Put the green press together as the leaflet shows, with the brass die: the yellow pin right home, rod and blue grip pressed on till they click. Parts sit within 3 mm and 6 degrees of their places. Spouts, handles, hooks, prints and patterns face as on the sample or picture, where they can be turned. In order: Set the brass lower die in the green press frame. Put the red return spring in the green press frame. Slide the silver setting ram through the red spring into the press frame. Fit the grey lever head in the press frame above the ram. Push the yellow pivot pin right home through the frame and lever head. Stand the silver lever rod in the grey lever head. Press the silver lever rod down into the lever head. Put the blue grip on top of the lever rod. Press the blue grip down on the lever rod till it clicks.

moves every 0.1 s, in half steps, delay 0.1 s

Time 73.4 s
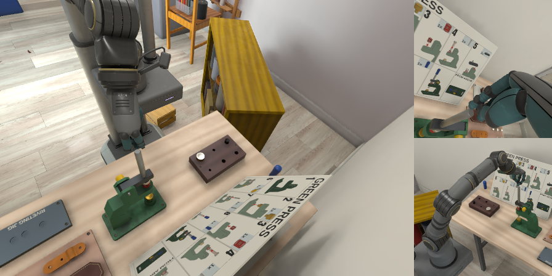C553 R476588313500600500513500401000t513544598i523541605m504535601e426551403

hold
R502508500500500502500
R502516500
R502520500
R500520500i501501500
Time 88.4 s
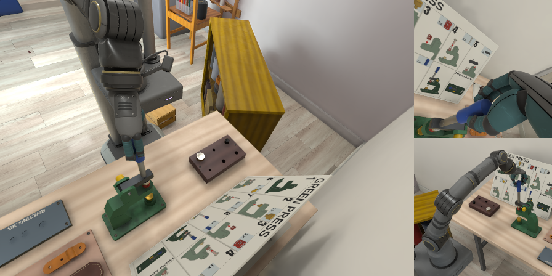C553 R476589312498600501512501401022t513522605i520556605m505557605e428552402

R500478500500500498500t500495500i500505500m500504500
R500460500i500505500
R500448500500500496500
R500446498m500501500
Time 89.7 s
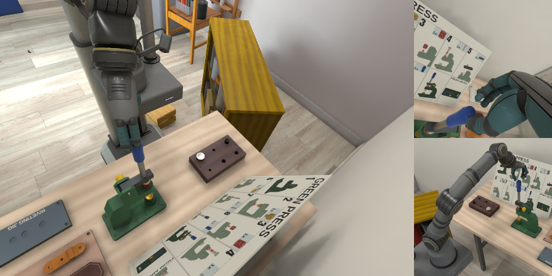C553 R476579312499600500513500401024t513521605i520558605m505558605e428552401

Rt500505500i500495500m500495500
R500502500t500504500i500495500m500495500
Rt500505500i500495500m500495500
Rt500505500i500495500m500495500
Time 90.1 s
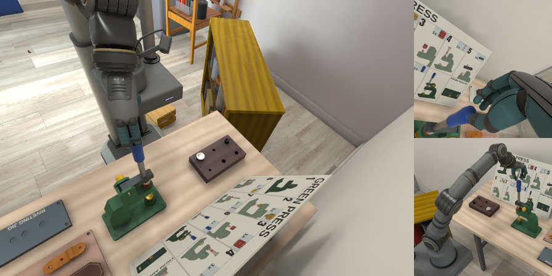C553 R476580313500600500513500401012t513527605i520552605m505552605e428552402

Rt500505500i500495500m500495500
R500500500t500505500i499495500m500495500
Rt500505500i499495500m500495500
Rt500505500i500494500m500495500
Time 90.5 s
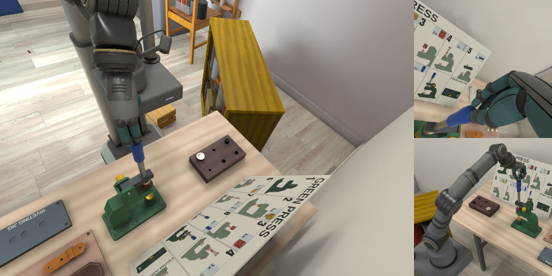C553 R476580313500600500513500401000t513533605i520546606m506545605e428552402

R500502500t501510496i499495498m499495498
Rt503524488i497488494m499489493
R500506500t503528485i496486493m498486492
R500510500500500498500t502518492i497490496m501492496
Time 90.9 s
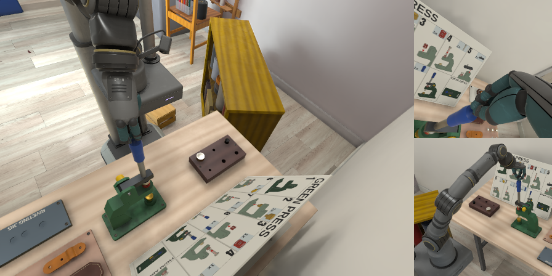C553 R476580313500600500513500401000t512543601i520542605m503538602e428552402

R500516500t501505498i498495498m501499500
R500518498t499495501i500499500m500506504
R500522498i501499500
R500530498t501509495i498491497m500501501
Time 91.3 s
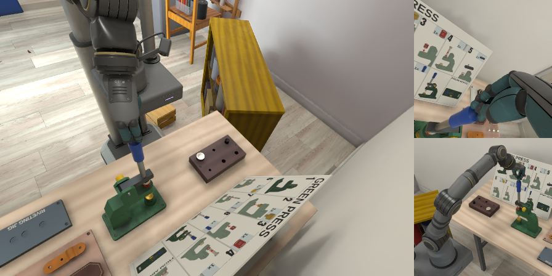C553 R476581313501600499513499401000t513543601i521544606m504534600e428551402

R498530498t503522486i495483492m499494496
R498524498t504528480i492479489m499489493
R496508496t505527481i493479488
R496486498502502502500m499494497
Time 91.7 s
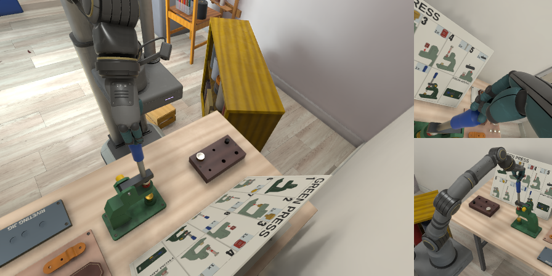C553 R477583313501600499513499401000t513548599i520540604m504531598e427551403

R496470498t505522483i495484490
R496460500t505519485i495484491
R498468500
hold
